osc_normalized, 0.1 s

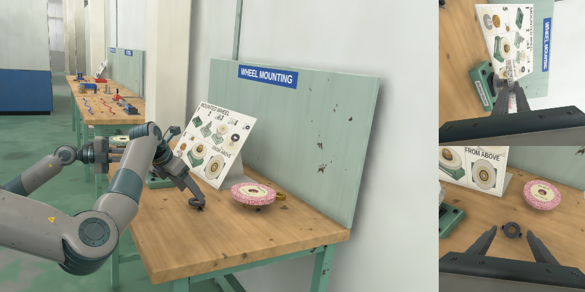R 820 -222 60, 64 1 -77, 2 -100 0, 84. L 801 63 103, 88 -47 -1, 1 0 100, 16. Base. Camera 211 -1017 490, 64 72 -26, 76 -65 7

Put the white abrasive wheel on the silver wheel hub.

[0.000, 0.000, 0.000, 0.000, 0.000, 0.000, -0.31, -0.003, -0.004, -0.027, 0.000, 0.000, 0.000, 1.00, 0.000, 0.000, 0.000]
